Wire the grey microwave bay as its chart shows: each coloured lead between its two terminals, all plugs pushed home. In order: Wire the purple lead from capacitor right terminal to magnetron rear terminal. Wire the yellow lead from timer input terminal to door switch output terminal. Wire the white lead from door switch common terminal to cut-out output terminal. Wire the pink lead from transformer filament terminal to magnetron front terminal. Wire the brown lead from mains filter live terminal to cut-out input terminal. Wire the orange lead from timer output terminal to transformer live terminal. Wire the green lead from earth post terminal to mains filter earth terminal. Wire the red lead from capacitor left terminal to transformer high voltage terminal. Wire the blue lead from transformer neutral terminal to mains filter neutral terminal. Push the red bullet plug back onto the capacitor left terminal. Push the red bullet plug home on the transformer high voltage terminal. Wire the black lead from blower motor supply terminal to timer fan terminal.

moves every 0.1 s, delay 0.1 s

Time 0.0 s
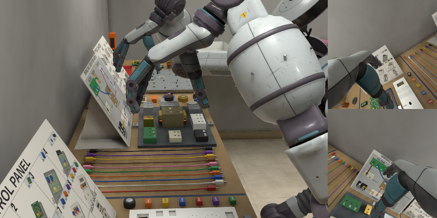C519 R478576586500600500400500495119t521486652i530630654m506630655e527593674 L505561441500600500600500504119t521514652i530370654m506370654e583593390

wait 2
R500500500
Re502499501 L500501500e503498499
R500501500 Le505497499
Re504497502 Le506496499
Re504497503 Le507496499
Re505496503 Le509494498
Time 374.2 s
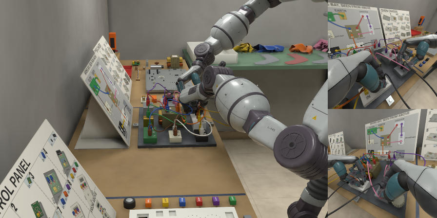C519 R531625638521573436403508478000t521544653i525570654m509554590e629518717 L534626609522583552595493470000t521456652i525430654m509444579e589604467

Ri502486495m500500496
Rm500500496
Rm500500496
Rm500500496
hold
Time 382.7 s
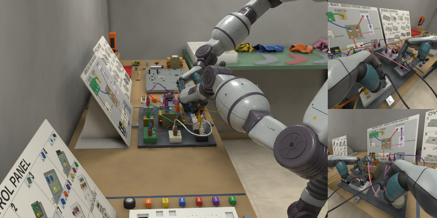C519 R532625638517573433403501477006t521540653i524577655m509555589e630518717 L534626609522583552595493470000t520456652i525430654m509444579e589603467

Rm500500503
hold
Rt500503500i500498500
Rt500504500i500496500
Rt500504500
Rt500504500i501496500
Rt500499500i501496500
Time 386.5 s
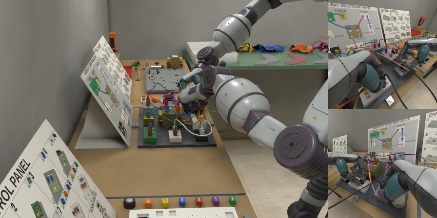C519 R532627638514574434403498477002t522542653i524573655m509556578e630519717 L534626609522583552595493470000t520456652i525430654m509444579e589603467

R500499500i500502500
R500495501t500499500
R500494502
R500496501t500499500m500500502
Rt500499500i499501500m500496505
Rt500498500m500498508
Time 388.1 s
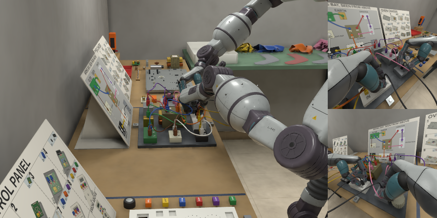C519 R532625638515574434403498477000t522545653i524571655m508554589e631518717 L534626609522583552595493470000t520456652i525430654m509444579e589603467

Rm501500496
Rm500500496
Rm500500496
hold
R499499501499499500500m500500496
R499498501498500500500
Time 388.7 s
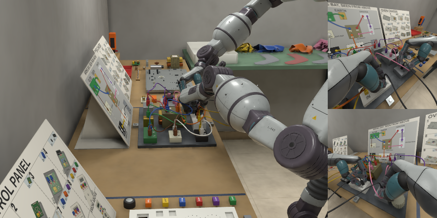C519 R532625638514574434403498477000t522544653i525571654m509554584e631518717 L534626609522583552595493470000t520456652i525430654m509444579e589603467

R499496500498500500500m500500496
R500493500
R500491500m500501498
R500490501
R500490500
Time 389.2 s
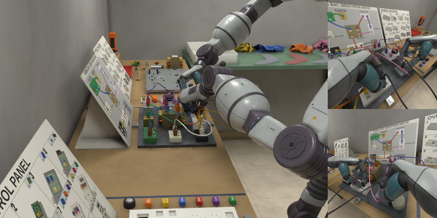C519 R532622638515572433403498476000t521544653i525571654m509555579e631517717 L534626609522583552595493470000t520456652i525430654m509444579e589603467

R500487500
R500485500
R500485501
R500489501
hold
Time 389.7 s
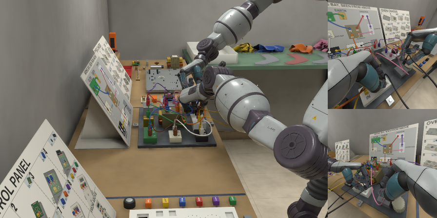C519 R532615638515573433403498476000t521544653i525571654m509555579e633512718 L534626609522583552595493470000t520456652i525430654m509444579e589603467

R499499500
hold
hold
hold
R498500504
R495500509499500499500
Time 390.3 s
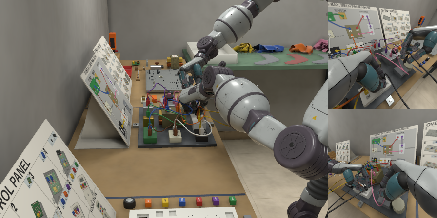C519 R532614638515572433403498476000t521544653i525571654m509555579e633512718 L534626609522583552595493470000t520456652i525430654m509444579e589603467

R492501513499500498500
R491503515500500498500
R493508512
R496515507500499499500
R499519501
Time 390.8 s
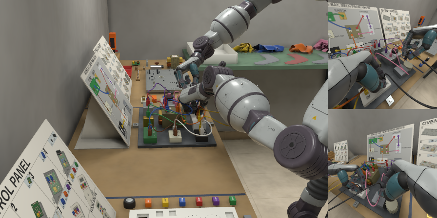C519 R528615644516572432403500476000t521544653i525571654m509555579e632514718 L534626609522583552595493470000t520456652i525430654m509444579e589603467

R499518497
R500511490
R501504483
R501501481
R501500481
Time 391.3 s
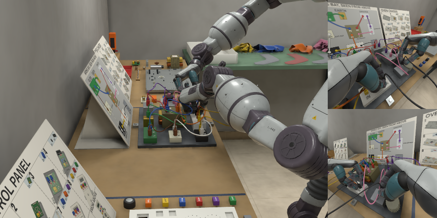C519 R528622640518571432403501475000t521544653i525571654m509555579e629520717 L534626609522583552595493470000t520456652i525430654m509444579e589603467

R501500480
R501500481
R501500484
R500500490
R502499499
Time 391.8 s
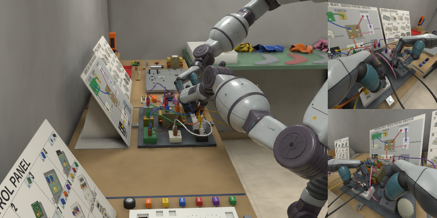C519 R529622630518571432403501476000t521544653i525571654m509555579e628522716 L534626609522583552595493470000t520456652i525430654m509444579e589603467

R504499508
R505498515
R506498517
R505499515
R503499512
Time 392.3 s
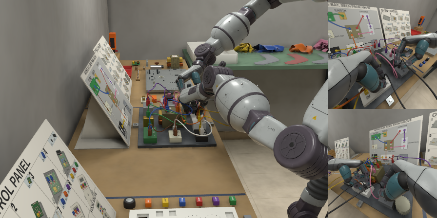C519 R531622636517571432403501476000t521544653i525571654m509555579e630518717 L534626609522583552595493470000t520456652i525430654m509444579e589603467

hold
R501500502
hold
hold
R501502501
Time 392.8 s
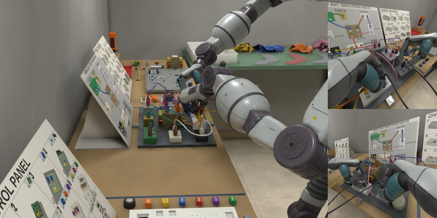C519 R532621638517571432403501476000t521544653i525571654m509555579e631517717 L534626609522583552595493470000t520456652i525430654m509444579e589603467

R501503502
hold
R500502500
R500503500
R500503500
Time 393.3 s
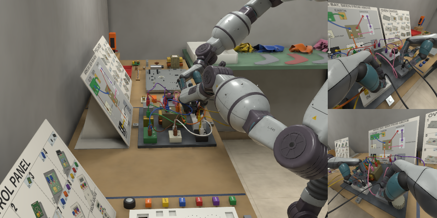C519 R532622638517571432403501476000t521544653i525571654m509555579e631518717 L534626609522583552595493470000t520456652i525430654m509444579e589603467

R500503500
R500504500
R500504500
R500504500
R500505500
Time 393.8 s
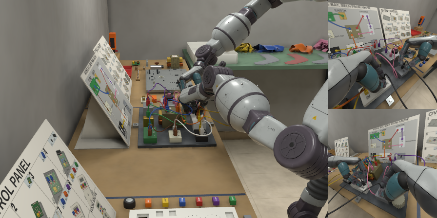C519 R532624638518571432403500476000t521544653i525570654m509555579e630519717 L534626609522583552595493470000t520456652i525430654m509444579e589603467

R500506500
R500507500
R501507500
R501508500
hold
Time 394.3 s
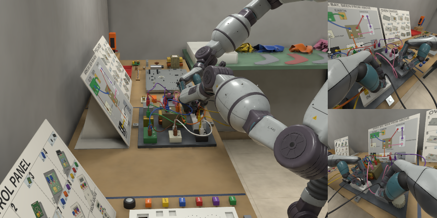C519 R532626638517571432403500476000t522544653i525570654m509555579e630520717 L534626609522583552595493470000t520456652i525430654m509444579e589603467

hold
R501502501
hold
R500502500
hold
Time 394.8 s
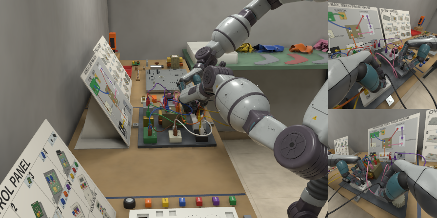C519 R532626638517571432403500476000t522544653i525570654m509555579e630520717 L534626609522583552595493470000t520456652i525430654m509444579e589604467

R501502500
Rt501512496i502489496
Rt500504499i500496499 Lt502491497i501509497m500500503
Rt500499500i499500500 Lt501501499i499498499m500500507
Ri500501500 Lt501508501i498491501m500503511
Rt500499500 Lt501508501i498490501m500501506
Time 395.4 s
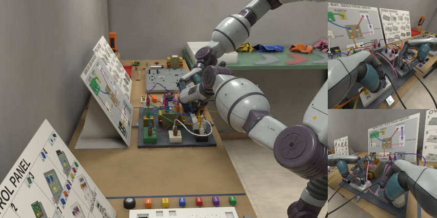C519 R532626638517571432403500476000t521543653i524572655m509555579e630520717 L534626609522583552595493470000t520457652i525429654m509445582e589604467

Rt500499500i500500499 Lt501508501i498491501m500500504
Rt501497500i500502500 Lt500503500i499497500m500500504
Rt500494500i499506500m500500502 Lm500499505
Ri499508500m500500505 Lm499499506
Rt500496500i499505500m500499505 Lm499498506
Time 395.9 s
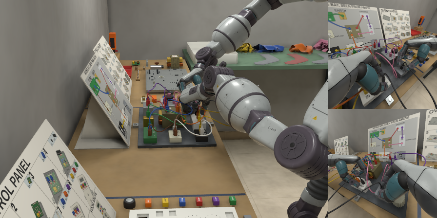C519 R532626638517571432403500476007t522539653i524577655m509555580e630520717 L535627609522583552595493470010t521465653i523419655m509448590e589604467

Rm500499509 Lm499497505
Rm500500505 Lm500496505
Rm500501505 Lm500495504
Rm500500503
Rm500499504
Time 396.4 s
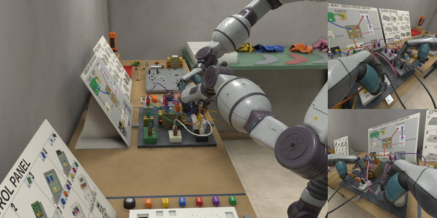C519 R533626638517571432403500476011t522536653i524581655m509555589e630520717 L535626609522583552595494471011t521465653i523419655m509447594e590604467

Rm500500502 L496502499500501499500m500496503
Rm500500502
hold
hold
R498502500 Lm499496503
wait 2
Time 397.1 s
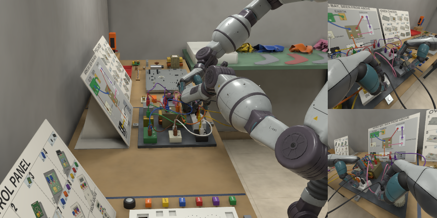C519 R532626638517571432403500476011t522536653i524581655m509554593e630521717 L535627609521583551595494470012t521465653i523419655m508446593e590604467

L495501500
Lm500497503
hold
R498496505 L494495497
R495486514 L493483493
R492473523 L492469489
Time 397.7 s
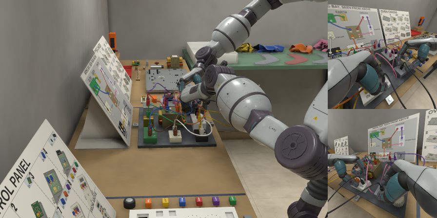C519 R531624641517571432403500476011t522536653i524581655m509554593e631519717 L534623608522583552595494470013t521465653i523419655m508443596e588603466

R492464530 L493458486m500501499e482484490
R493459534501500500500 L494452484e479482489
R494457535 L496451484e480482490
R498457533502500500500 L501452483m500502499e484484490
R504454530504499501500 L506452481e487484488
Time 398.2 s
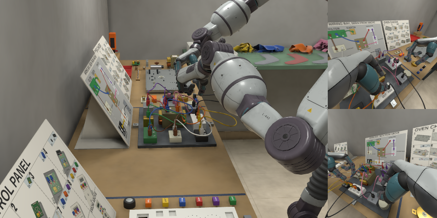C519 R528605656517572433403501476011t522536653i524581655m509554593e635507718 L531602600522583552595493470012t521465653i523420655m508444595e581596462

R512454527507498502500 L513455479m500501498e489485486
R517453524508497503500e529462498 L519457478m500501498
R519452522508497503500e531463496 L521457477
R519451522509497503500e533466494 L522457477
R518458521508497502500e529471493 L520463480
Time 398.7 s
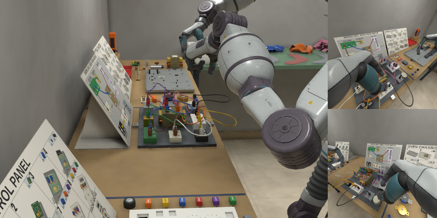C519 R537577672515583446404499472011t522536653i524581655m509554593e653483717 L541576587522583552595494470011t521465653i523420655m508446593e575587453

R514465518506498502500e526482494 L516469484
R509477512504498501500e519493497 L510478490
R503490506e508499499 L504491496
Re501501500
L499501500
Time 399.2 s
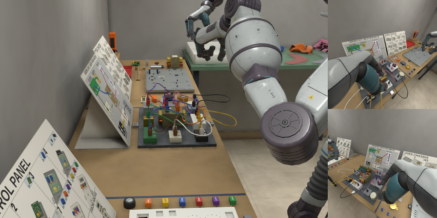C519 R541567677515587452405500470011t522536653i524580655m509554593e661479715 L546567583523583551595493470011t521465653i523420655m508446593e572584450

hold
hold
R502500499
R502499499
hold
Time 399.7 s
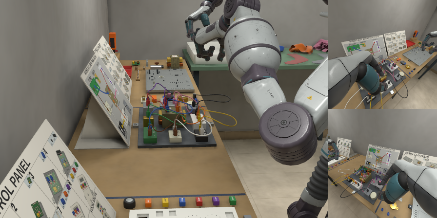C519 R541567677515586452405500469011t522536653i524580655m509554593e661479715 L546567582523583551595493470011t521465653i523420655m508446593e572584450

hold
R500500500
hold
hold
hold
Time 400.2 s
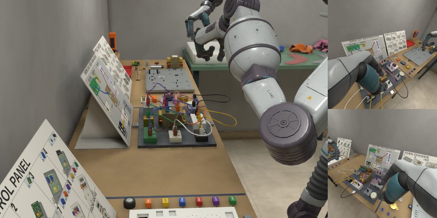C519 R541567677515586452405500469011t522536653i524580655m509554593e661478715 L546567582523583551595493470011t521465653i523420655m508446593e572584450

hold
hold
hold
hold
hold
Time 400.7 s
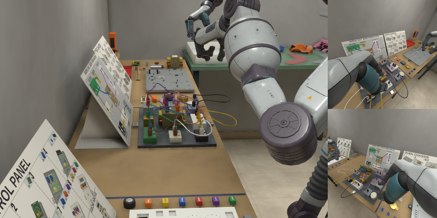C519 R541567677515586452405500469011t522536653i524580655m509554593e661478715 L546567582523583551595493470011t521465653i523420655m508446593e572584450

done
